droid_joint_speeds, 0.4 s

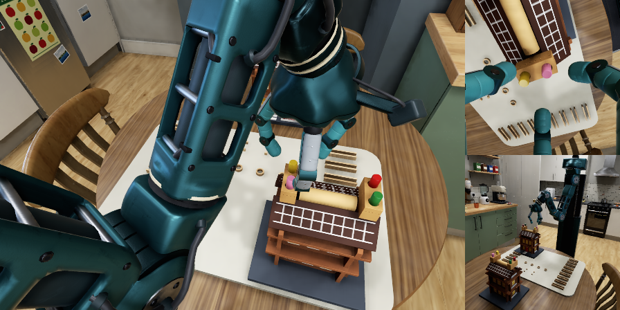R joints 32 13 133 -16 -109 -166, 356 -210 306, -1 1 -100, -54 84 1, 57, tips 0 -37 152, 32 18 152, -32 18 152. Torso joints 782. Base. Camera 100 -176 588, 66 15 -74, 17 -98 -5

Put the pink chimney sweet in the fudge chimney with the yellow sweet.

[0.10, 0.43, -0.05, -0.12, -0.16, -0.10, 0.60, 0.000, 0.000, 0.000, 0.000, 0.000, 0.000, 0.000, 0.000, 0.000, 0.000, 0.000, 0.000, 0.000]
